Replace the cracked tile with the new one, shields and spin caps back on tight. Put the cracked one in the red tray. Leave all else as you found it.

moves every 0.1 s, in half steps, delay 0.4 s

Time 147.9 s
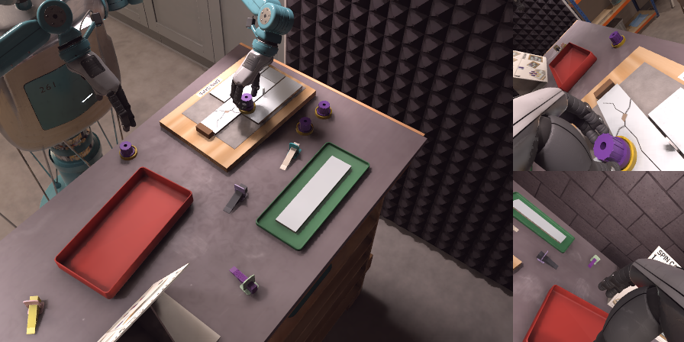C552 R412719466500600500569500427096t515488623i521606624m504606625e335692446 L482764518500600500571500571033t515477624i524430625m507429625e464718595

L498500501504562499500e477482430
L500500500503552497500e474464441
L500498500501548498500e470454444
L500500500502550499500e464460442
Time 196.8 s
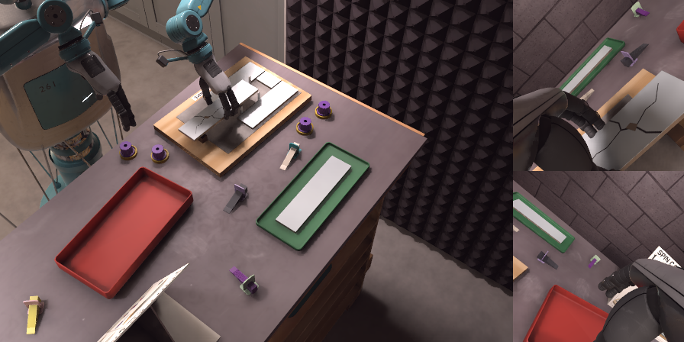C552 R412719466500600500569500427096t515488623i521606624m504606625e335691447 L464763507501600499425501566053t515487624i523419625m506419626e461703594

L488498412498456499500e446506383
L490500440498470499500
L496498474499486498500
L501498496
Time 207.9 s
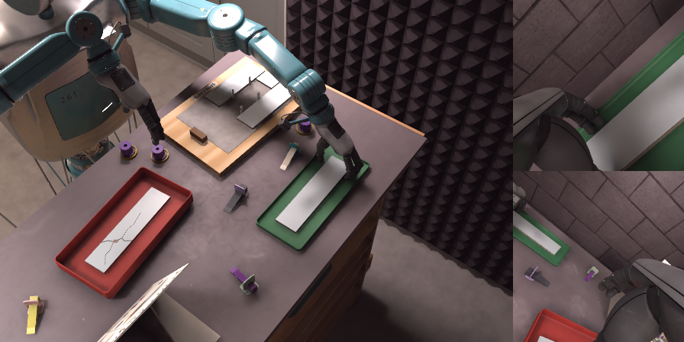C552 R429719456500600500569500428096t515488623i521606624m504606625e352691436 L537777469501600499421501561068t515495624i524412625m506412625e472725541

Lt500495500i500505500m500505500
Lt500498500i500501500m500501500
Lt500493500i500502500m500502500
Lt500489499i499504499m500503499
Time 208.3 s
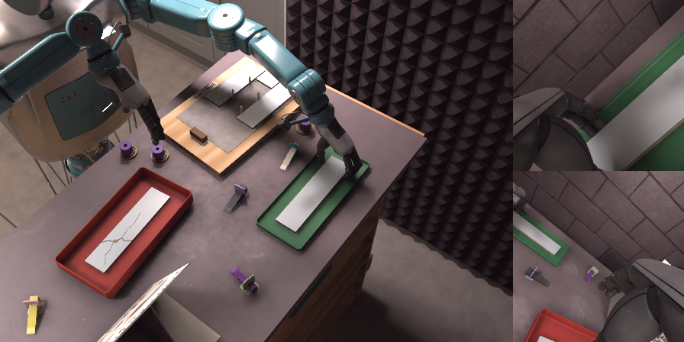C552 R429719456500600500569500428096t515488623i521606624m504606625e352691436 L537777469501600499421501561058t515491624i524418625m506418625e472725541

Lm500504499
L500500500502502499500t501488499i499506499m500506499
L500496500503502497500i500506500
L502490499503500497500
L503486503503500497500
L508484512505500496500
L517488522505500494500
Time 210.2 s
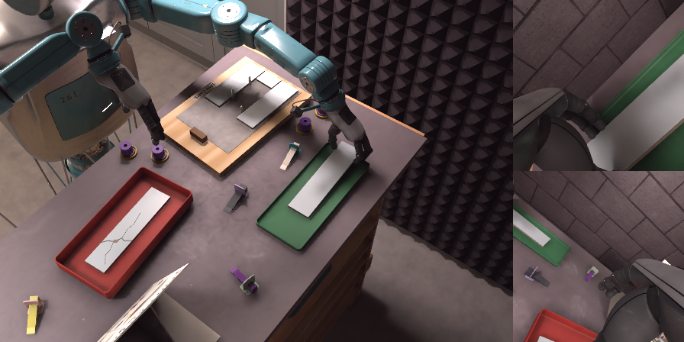C552 R429719456500600500569500428096t515488623i521606624m504606625e352691436 L544775479503600503421501561054t516489624i524420625m506420625e473725544

Lt500501500i500499500m500499500
Lt500501500i500498500m500498500
Lt500502500i500497500m500497500
Lt500503500i500497500m500497500
Lt500505500i500494500m500493500
Lt500503500
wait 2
L490502488
L474504468
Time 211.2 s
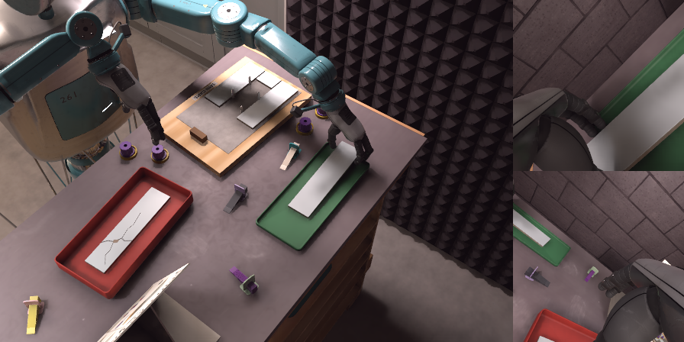C552 R429719456500600500569500428096t515488623i521606624m504606625e352691436 L544775479503600503421501561063t516493624i524415626m506416625e473725544

L457504446499500498500
L446504431499498498500
L446504432e476496461
L457504446e476494463
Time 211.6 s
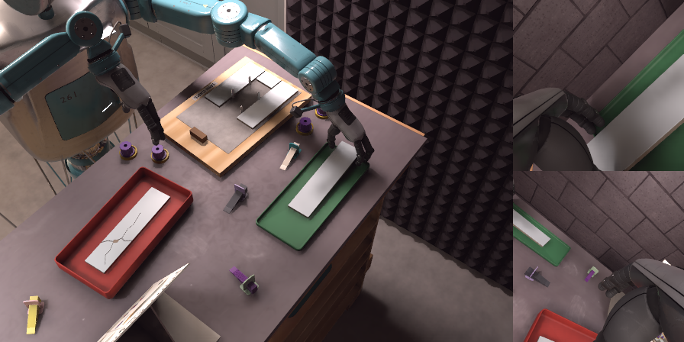C552 R429719456500600500569500428096t515488623i521606624m504606625e352691436 L543775477503600503421501561068t516495624i524412626m506411625e473725543

L476502468
L490502488
hold
hold
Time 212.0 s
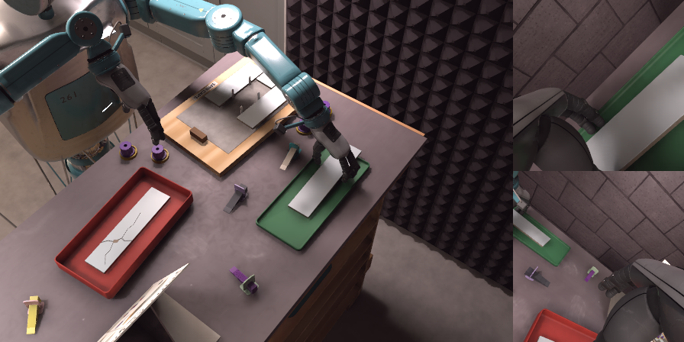C552 R429719456500600500569500428096t515488623i521606624m504606625e352691436 L533776465504600502421501561068t516495624i524412626m506411625e470725538

hold
L499500498t500494500i500504500m500505500
hold
Li500504500m500505500
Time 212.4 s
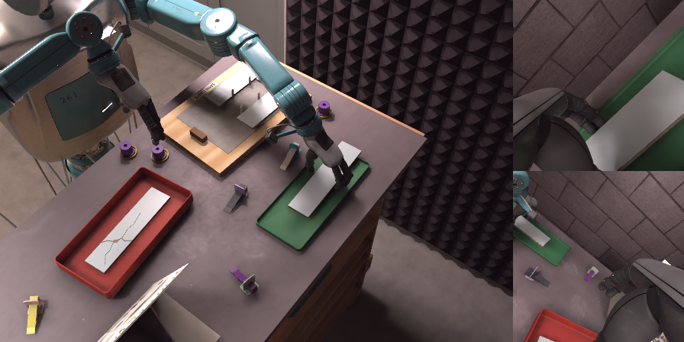C552 R429719456500600500569500428096t515488623i521606624m504606625e352691436 L530776461504600503420501561068t516495624i524412626m506411625e468724535

Lt499495500i500505500m500505500
Lm500505500
Lt500496500i500501500m500500499
Lt500494500i499502500m500503500
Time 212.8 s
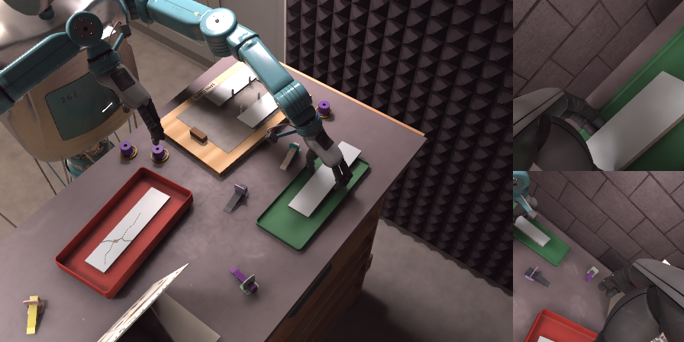C552 R429719456500600500569500428096t515488623i521606624m504606625e352691436 L530776461504600502421501561061t516491624i524415626m506415625e468724535

Lt501486499i499506500m500506499
Lt501480497i499510499m500510498
hold
L501496502498500501500t501480497i499511499m500511498
L501492502
L500484500496500501500
L499474498495500504500
L499456502
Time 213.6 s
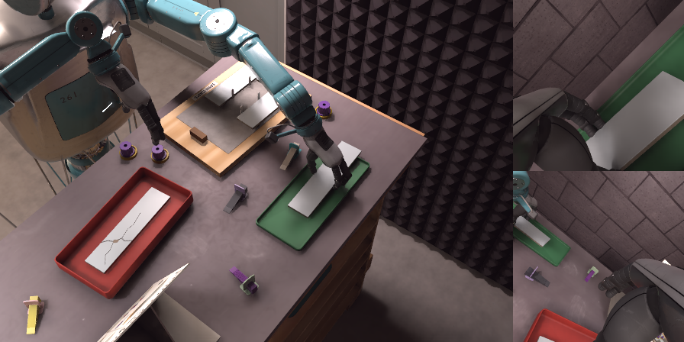C552 R429719456500600500569500428096t515488623i521606624m504606625e352691436 L530776461503600502421501561053t515486624i524419626m507419625e468724535

L495434506498500501500
L481436514
L462462528
L451486538500502500500
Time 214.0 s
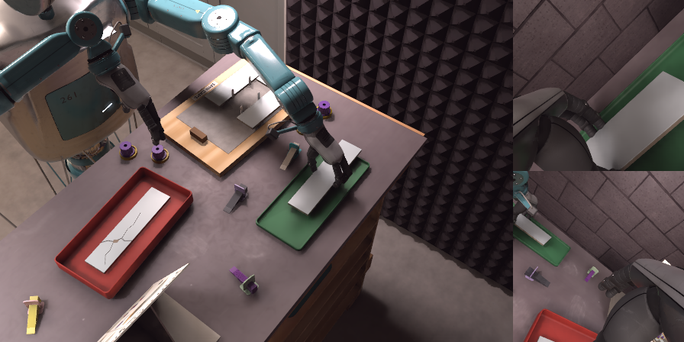C552 R429719456500600500569500428096t515488623i521606624m504606625e352691436 L530774461502600500420502561053t515487625i524419626m507419625e469723536

L444492544e526470580
L428494553501502502500e519468586
L411496564501502502500e517474591
L405498572e512480588
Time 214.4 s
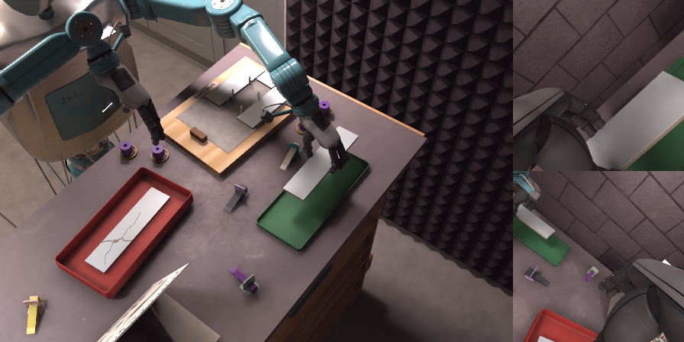C552 R429719456500600500569500428096t515488623i521606624m504606625e352691436 L526763464502600499421502561053t515487625i524419626m507419625e473715545

L405500572501502502500e508484583
L404500570e501492575
L406498570501502502500e499498567
L416498563e496498551
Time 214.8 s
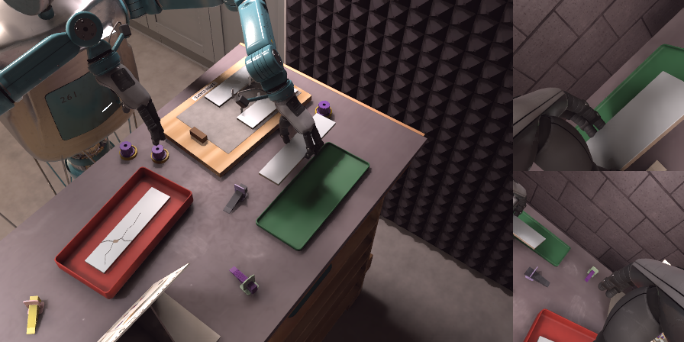C552 R429719456500600500569500428096t515488623i521606624m504606625e352691436 L511762475502600499421502562053t515487625i524419626m507419625e478709564

L431498550502502501500e497498538
L460500528e497498520
hold
hold
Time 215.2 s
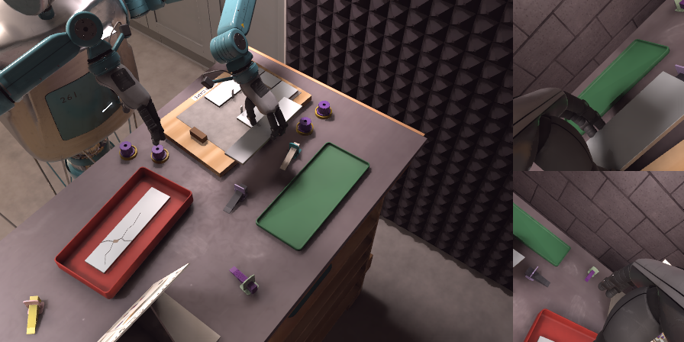C552 R429719456500600500569500428096t515488623i521606624m504606625e352691436 L491762491502600498422503563053t515487625i524419626m507419625e479707580

hold
B499500500
B490498500
B476495501
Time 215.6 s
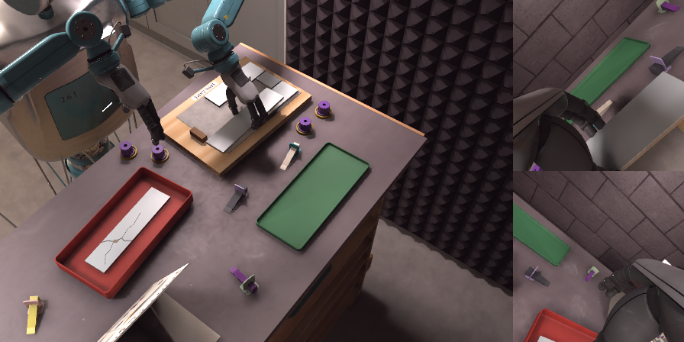C552 R429720456500600500569500428096t515488623i521606624m504606625e352691436 L481762498502600499423502563053t515487625i524419626m507419625e478707586

B463493502
B460493502
B467494501
B482496500
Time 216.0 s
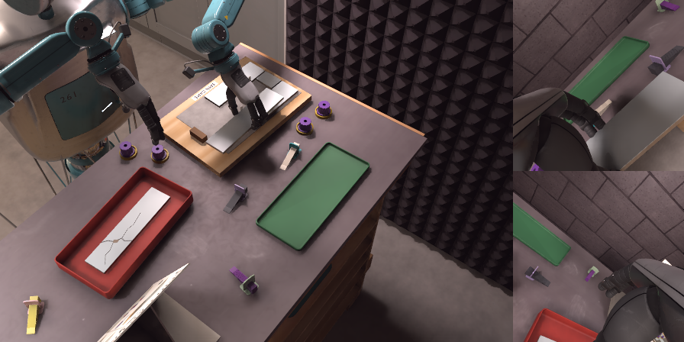C552 R428720456500600500569500428096t515488623i521606624m504606625e350691437 L481762498501600499423501564053t515487625i524419626m507419625e477707587

hold
hold
hold
hold
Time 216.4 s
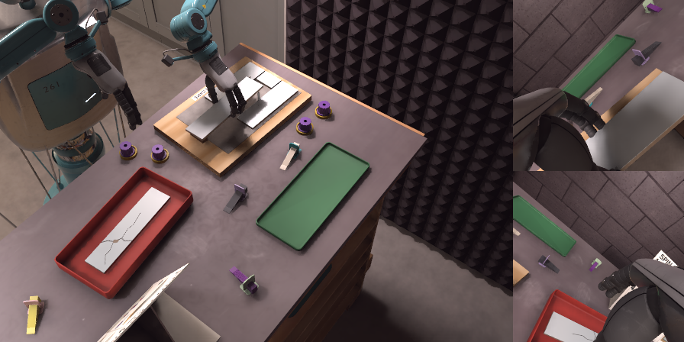C552 R414719467500600500569500428096t515488623i521606624m504606625e338691447 L467761509502600499423502563053t515487625i524419626m507419625e464707597

hold
hold
L500498500499500498500
L498498501493500492500
